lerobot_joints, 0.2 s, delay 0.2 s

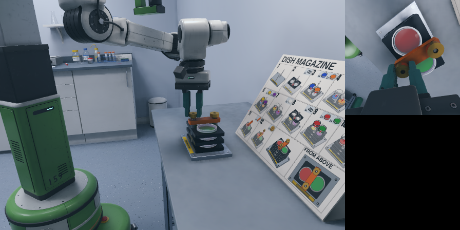R joints -79 77 90 129 -80 -98 -153, 630 84 117, 0 0 -100, 97 25 0, 25. Torso joints 403. Base. Camera 922 -524 333, -49 81 -31, 86 50 -4
{"j1.pos": -79.2, "j2.pos": 76.7, "j3.pos": 89.7, "j4.pos": 128.6, "j5.pos": -79.8, "j6.pos": -98.3, "j7.pos": -153.1, "grip.pos": 27, "t1.pos": 403.2, "forward.pos": 0.0, "left.pos": 0.0, "turn_left.pos": 0.0}

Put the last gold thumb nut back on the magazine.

{"j1.pos": -78.8, "j2.pos": 80.4, "j3.pos": 92.2, "j4.pos": 128.2, "j5.pos": -81.2, "j6.pos": -94.1, "j7.pos": -110.7, "grip.pos": 16, "t1.pos": 403.1, "forward.pos": 0.1, "left.pos": 0.0, "turn_left.pos": 0.0}
